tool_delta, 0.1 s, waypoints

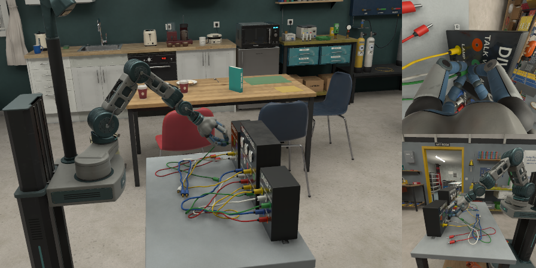R 95 715 1838, 74 67 9, 56 -53 -64, 8, tips 0 -19 158, 10 0 153, 0 9 154, -22 0 158. Base. Camera 862, -1 35 94, 100 3 0

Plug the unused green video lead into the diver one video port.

R502502503501499500492t500523487i479500485m500479485r534500479 B500500500
